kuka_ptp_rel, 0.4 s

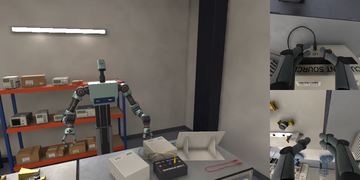R joints 2 31 118 22 -95 -78, 492 -370 229, 39 -12 -91, 3 99 -12, 24, tips 0 -21 145, 12 20 146, -12 20 146. L joints -3 27 99 25 -85 -85, 448 379 91, 18 2 -98, -2 100 2, 24, tips 0 21 145, 12 -20 146, -12 -20 146. Torso joints 916. Base. Camera 1858 -236 939, -93 32 -19, 33 94 -2

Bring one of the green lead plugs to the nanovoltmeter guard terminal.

L: PTP_REL {A1 -5.50, A2 10.16, A3 18.97, A4 2.80, A5 -5.04, A6 11.57}
L: GRIP(24.4)
